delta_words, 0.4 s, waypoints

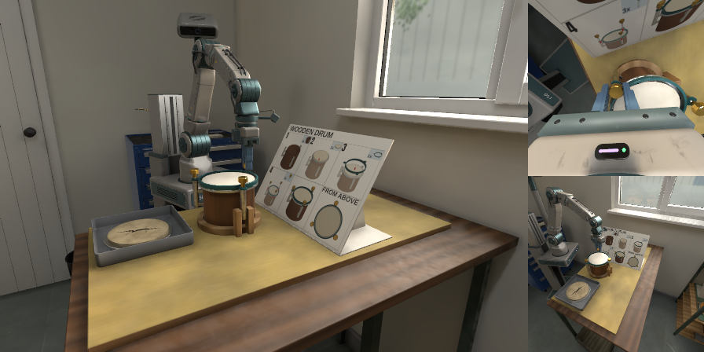R -51 222 923, 0 100 0, 30 0 -95, 24. Base. Camera 1252, 0 27 96, 100 0 0

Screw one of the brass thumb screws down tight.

R left 2 cw 54 close 11 B500500500
